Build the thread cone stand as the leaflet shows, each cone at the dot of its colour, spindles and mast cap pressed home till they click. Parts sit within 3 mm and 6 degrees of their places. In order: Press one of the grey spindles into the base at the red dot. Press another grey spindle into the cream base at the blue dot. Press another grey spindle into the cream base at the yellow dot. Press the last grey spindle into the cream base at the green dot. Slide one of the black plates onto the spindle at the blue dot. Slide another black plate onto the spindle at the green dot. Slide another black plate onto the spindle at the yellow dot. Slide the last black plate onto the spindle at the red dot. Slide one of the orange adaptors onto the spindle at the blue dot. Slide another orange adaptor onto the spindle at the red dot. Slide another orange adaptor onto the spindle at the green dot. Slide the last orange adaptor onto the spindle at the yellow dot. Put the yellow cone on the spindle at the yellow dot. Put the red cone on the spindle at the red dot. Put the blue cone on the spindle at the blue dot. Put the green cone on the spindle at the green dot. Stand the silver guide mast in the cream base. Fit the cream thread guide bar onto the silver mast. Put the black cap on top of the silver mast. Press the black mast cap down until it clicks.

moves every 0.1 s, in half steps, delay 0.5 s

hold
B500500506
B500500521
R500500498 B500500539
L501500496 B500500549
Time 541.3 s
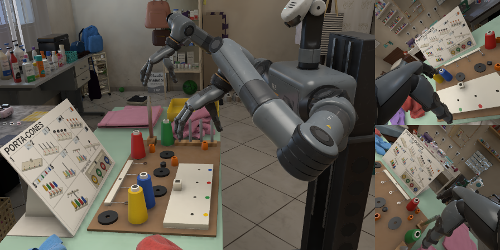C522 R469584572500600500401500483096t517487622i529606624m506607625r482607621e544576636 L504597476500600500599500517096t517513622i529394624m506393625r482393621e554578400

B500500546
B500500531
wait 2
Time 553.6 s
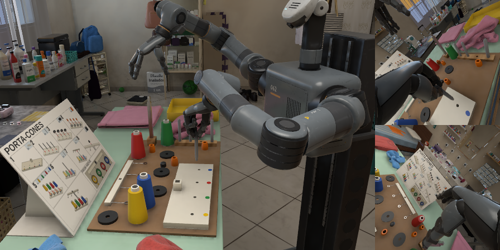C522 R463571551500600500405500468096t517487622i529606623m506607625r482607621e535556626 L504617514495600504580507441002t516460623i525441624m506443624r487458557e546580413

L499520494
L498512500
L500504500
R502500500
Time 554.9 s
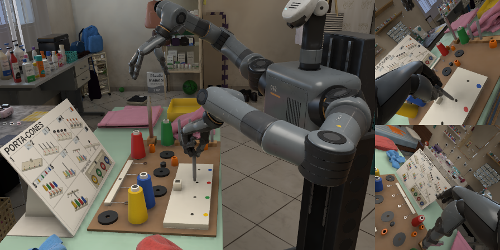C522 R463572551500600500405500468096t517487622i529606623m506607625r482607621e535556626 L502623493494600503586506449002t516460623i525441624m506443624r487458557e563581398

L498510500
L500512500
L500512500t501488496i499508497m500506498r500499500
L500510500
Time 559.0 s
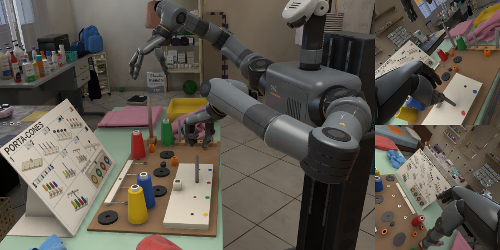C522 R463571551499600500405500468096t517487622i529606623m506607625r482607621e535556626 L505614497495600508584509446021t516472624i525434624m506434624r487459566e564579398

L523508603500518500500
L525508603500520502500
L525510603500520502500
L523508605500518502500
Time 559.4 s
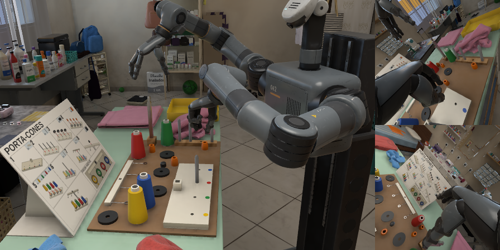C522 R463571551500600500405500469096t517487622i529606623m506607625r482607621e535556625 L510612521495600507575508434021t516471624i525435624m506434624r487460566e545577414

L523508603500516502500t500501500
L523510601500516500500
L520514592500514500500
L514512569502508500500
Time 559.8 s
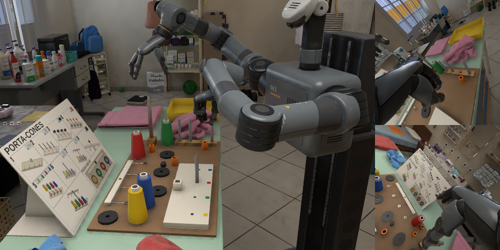C522 R463571551500600500405500469096t517487622i529606623m506607625r482607621e535556625 L515614543496600506565507424021t516471624i525435624m506434624r487460566e533576432

L507506535502504502500
hold
L500498498502500500500
hold
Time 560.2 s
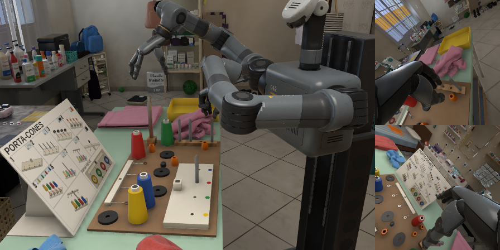C522 R463571551500600500405500469096t517487622i529606623m506607625r482607621e535556625 L520616565497600505555506417021t516472624i525435624m506434624r487460566e528575453

L500500500500502500500
L501506506500508500500
L500512510500516500500
L500518510500516500500
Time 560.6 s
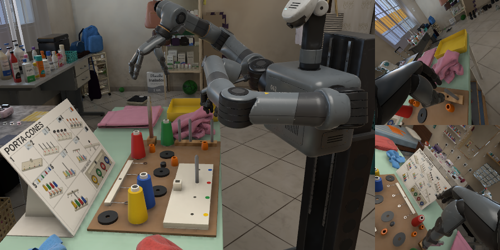C522 R463571551500600500405500468096t517487622i529606623m506607625r482607621e535556626 L521617570496600506554507416021t516472624i525435624m506434624r487460566e528575457

L499520508500514500500
L501516504500510500500e500524500
L502510502e500516500
hold
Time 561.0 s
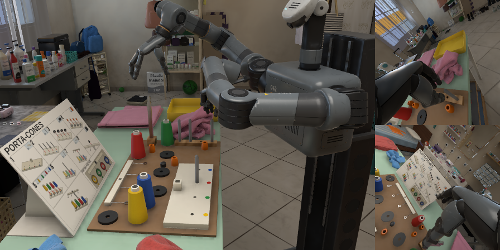C522 R463571551500600500405500468096t517487622i529606623m506607625r482607621e535556625 L521618571497600506550507414021t516472624i525435624m506434624r487460566e528575457

hold
hold
L500510500t501494500i500504500m500504500
L502520500500502500500
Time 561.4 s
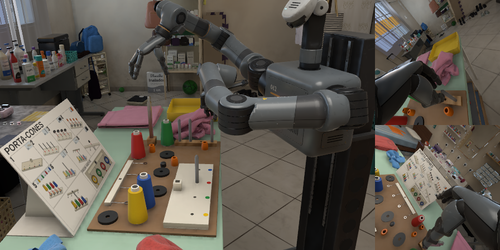C522 R463571551499600500405499468096t517487622i529606623m506607625r482607621e535556626 L521622572497600506542507410021t516472624i525435624m506434624r487460566e528580458

L502526500t500494500i500504500m500505500
L500528500t500495500i500504500m500505500
L500526500t500495500i500504500m500505500
L500520498t500495500i500504500m500505500
Lt500499500i500505500m500502500
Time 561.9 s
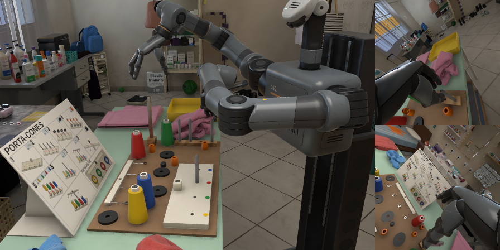C522 R463571551500600500405500468096t517487622i529606623m506607625r482607621e535556626 L521623572497600506542507410019t516471624i525435624m506435624r487460566e528580458

L500504500t500495498i500502499m500501499
Lt501489496i500503498m500503498r500500497
Lt502484494i500505497m500505497
Lt502486495m500506497r500500497
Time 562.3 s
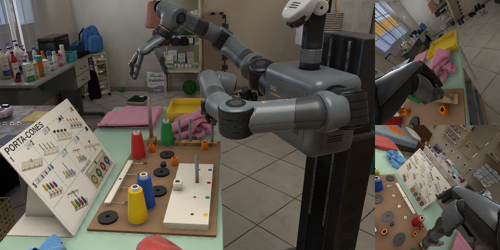C522 R463571551500600500405500468096t517487622i529606623m506607625r482607621e535556626 L521629572497600506541507409006t517464624i525441625m506442625r487460566e528583458

Lr500500497
Li499506498r500500497
Lr500500497
hold
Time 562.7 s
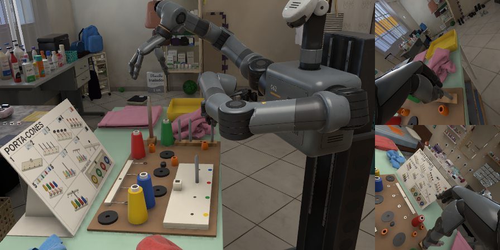C522 R463572551500600500405500468096t517487622i529606623m506607625r482607621e535556626 L521630572497600507541507409003t517462623i525442624m506443624r487460565e528583458

Lr500499497
L500498500
L500480498
L500460498t501488496r500499499
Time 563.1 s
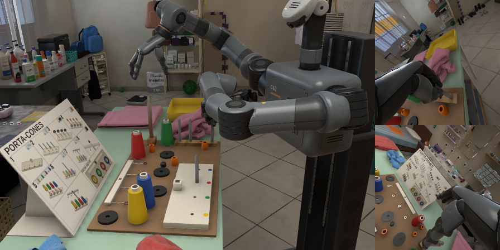C522 R463571551500600500405500468096t517487622i529606623m506607625r482607621e535556626 L521630572497600506541507409002t517461623i525442624m506443624r487460561e528583458

L498452490500496500500
L494454475500494500500e501462478
Re500502500 L484462445500488500500e506456448
L474476415500484500500e512472421
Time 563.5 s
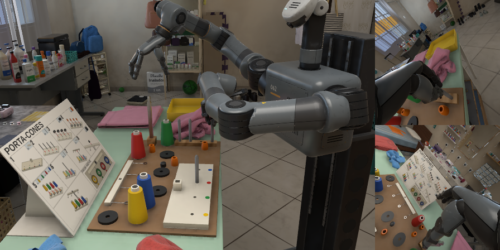C522 R463572551500600500405500468096t517487622i529606623m506607625r482607621e535556626 L521628572497600506541507409002t517461623i525442624m506443624r487459558e528583458

Re498504500 L471490398500480498500e520488408
L468498392500476498500e526496409
Re498504500 L470504394498474500500
L470504394498474500500
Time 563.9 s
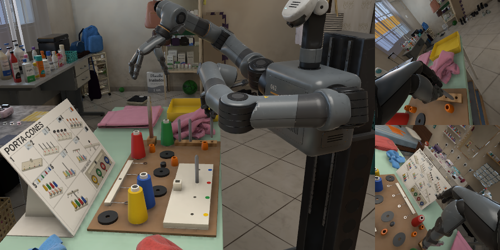C522 R463571551499600500405499468096t517487622i529606623m506607625r482607621e535555626 L520619568497600506544507411002t517461623i525442624m506443624r487458557e528578455

L468506394500476500500
L468506394500478500500
L472510403498480500500
L478514420498484500500
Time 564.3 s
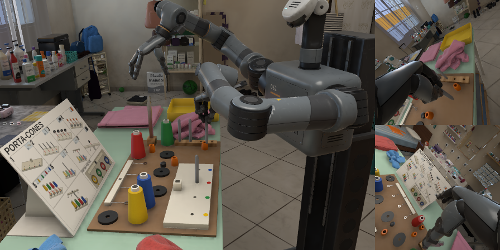C522 R463571551499600500405499468096t517487622i529606623m506607625r482607621e535555626 L514617546496600506559507419002t517461623i525442624m506443624r487458557e532574437

L483520449
L491526476500496498500
L497520493
L500510500498500500500
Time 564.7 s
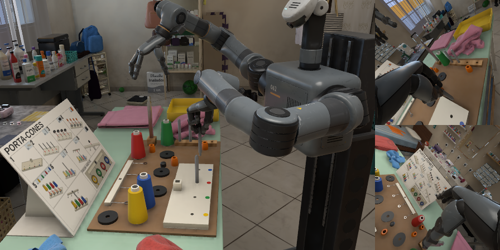C522 R463571551500600500405499468096t517487622i529606623m506607625r482607621e535556626 L507619523495600506572508431002t517461623i525442624m506443624r487458557e542575418

hold
L500500500
hold
hold
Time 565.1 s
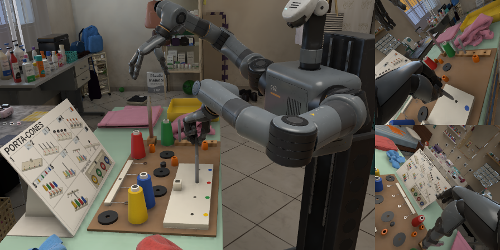C522 R463571551500600500405500468096t517487622i529606623m506607625r482607621e535556626 L504623514495600506576507436002t517461623i525442624m506443624r487458557e549577409

L502500498
L508500499
L512500500502500500500
L510502498
L506504499
L502506500
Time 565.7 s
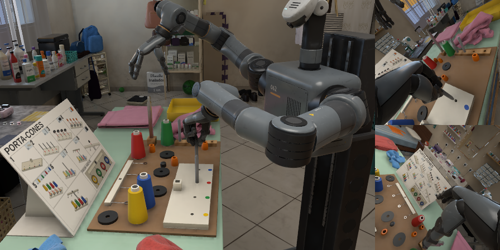C522 R463571551500600500405500468096t517487622i529606623m506607625r482607621e535556626 L504624514495600505576507435002t517461623i525442624m506443624r487458557e549577409

L500508500
L500510500
L500512500
L500512500
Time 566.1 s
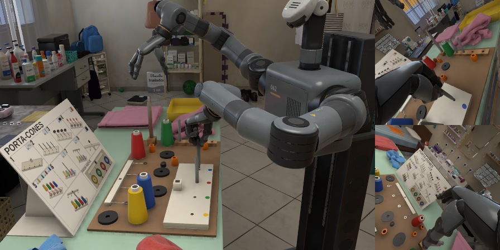C522 R463571551500600500405500468096t517487622i529606623m506607625r482607621e535556626 L506624514495600506576507435002t517461623i525442624m506443624r487458557e550577408

L500512500
L500510500
L500510500
L502508500
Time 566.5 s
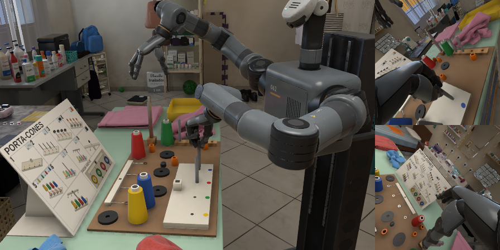C522 R463572551500600500405500468096t517487622i529606623m506607625r482607621e535556626 L506626514495600506576507435002t517461623i525442624m506443624r487458557e550578408

hold
L498500500
hold
hold
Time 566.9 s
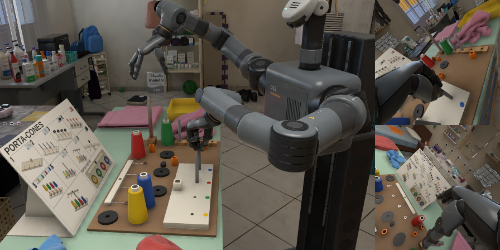C522 R463571551500600500405500468096t517487622i529606623m506607625r482607621e535556626 L506628514495600506576507435002t517461623i525442624m506443624r487458557e550579408

hold
hold
hold
L502510498t502481492i499511496m500510496r500499500
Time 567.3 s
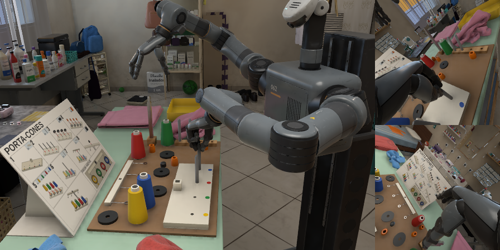C522 R463571551499600500405499468096t517487622i529606623m506607625r482607621e535556626 L506628514495600506576507435002t517461623i525442624m506443624r487458557e550579409

L502518498t503473488i499514495m500513494
L502526498t503473487i499514494
L502532498i499514494m500514493r500500499
L500536498t504473487i499514495m500513494
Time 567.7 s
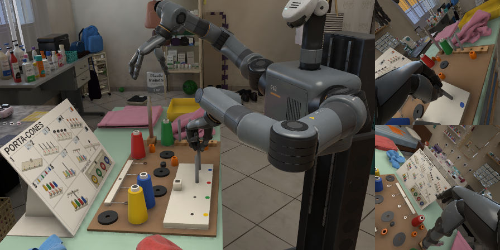C522 R463571551499600500405500468096t517487622i529606623m506607625r482607621e535556626 L506628514495600506576507435002t517461623i525442624m506443624r487458557e550579409

L500536498
L500536500
hold
L500536500
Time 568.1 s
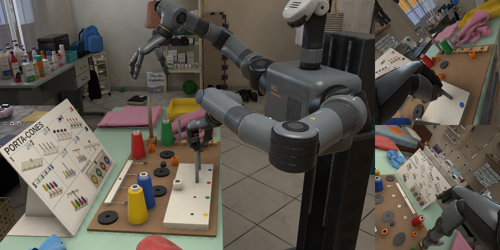C522 R463571551499600500405499468096t517487622i529606623m506607625r482607621e535556626 L506629514494600506576509435000t517459622i524442624m506443624r486457557e550580408

hold
L500534500t503480491i499511496m500510496
L500526500t501493498i500504499m500504499
L500516500t500501500i500499500m500499500
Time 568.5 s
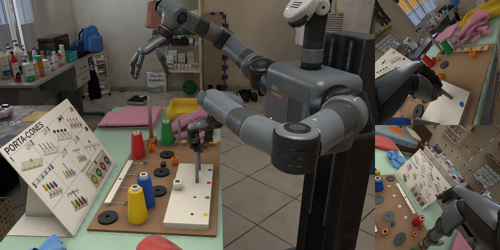C522 R464571551499600500405499468096t517487622i529606623m506607625r482607621e535556626 L506630513493600507576510436000t517459622i524442624m506443623r486457556e550580408

L500508500t500501500i500499500
L500500500t500501500i500498500m500498500
L502496500t500501500i500498500m500497500
L502496500t500507500i501494500m500494501r500501502
Lt500510500i501493500m500492501r500501505
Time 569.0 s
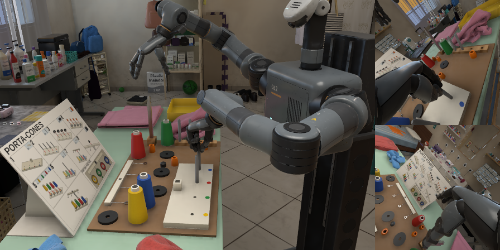C522 R464571551499600500405499468096t517487622i529606623m506607625r482607621e535556626 L506630513493600506576509435001t517460622i525442624m506443623r486457556e550580408

L500494502i500495500m500493501r500502506
L500474502i500499500m500498500r500502506
L500450502t500501501i500501500m500501500r500501505
L498434516500504500500r500500504
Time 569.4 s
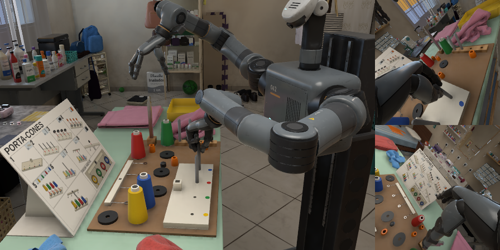C522 R463571551500600500405500469096t517487622i529606623m506607625r482607621e535556626 L506629513495600506576507435009t517464623i525438624m506439624r486458557e550580408

L497430536500508500500
L492448566500510500500
L488470591498512500500
L488490605498514500500t500501500
